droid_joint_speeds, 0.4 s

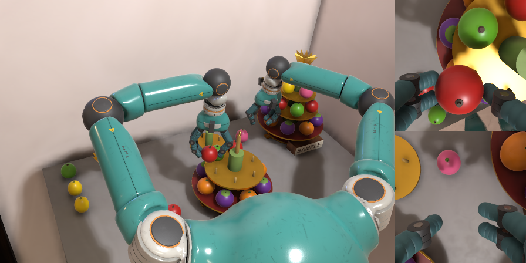R joints 118 67 -82 84 -85 81 -47, 626 -235 152, 19 0 -98, 1 -100 0, 36, tips 0 -27 146, 12 26 147, -12 26 146. L joints 128 46 -76 100 -72 92 -30, 448 9 202, 0 0 -100, -40 -92 0, 42, tips 0 30 145, 12 -29 147, -12 -29 146. Torso joints 388. Base. Camera -392 331 967, 75 -25 -61, -27 -96 6

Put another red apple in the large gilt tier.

[0.00, 0.00, 0.00, 0.00, 0.00, 0.00, 0.00, 0.71, 0.000, 0.000, 0.000, 0.000, 0.000, 0.000, 0.000, 0.000, 0.000, 0.07, -0.10, 0.05, -0.03, 0.05, 0.05, -0.03, 0.79, 0.000, 0.000, 0.000, 0.000, -0.003, 0.000, 0.000, -0.003, 0.000, 0.000, 0.000, 0.000, 0.000]
